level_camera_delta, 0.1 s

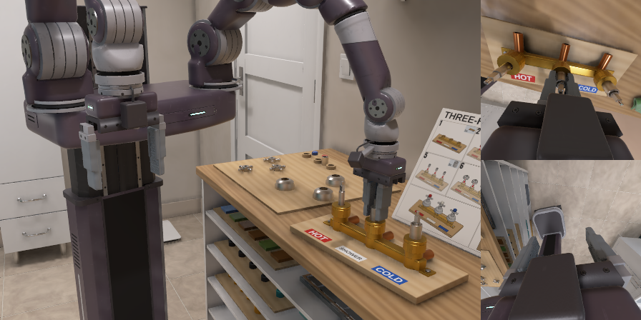R -175 231 707, 0 100 0, -77 0 -64, 94. L 278 395 936, 0 100 0, 55 0 -83, 22. Base. Camera 491, 0 29 96, 100 1 0

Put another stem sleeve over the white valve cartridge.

R500500500 L500501500501500500516 B500500500
